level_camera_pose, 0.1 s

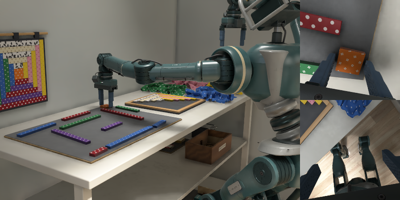R 395 108 1693, 0 100 0, 89 0 45, 110. L -204 392 1617, 0 100 0, -78 0 63, 52. Base. Camera 419, 0 22 97, 100 -1 0
R599527673500600500589500545110 L449598654500600500422500563052 B500500500

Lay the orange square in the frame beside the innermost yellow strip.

L449598654500600500422500563039
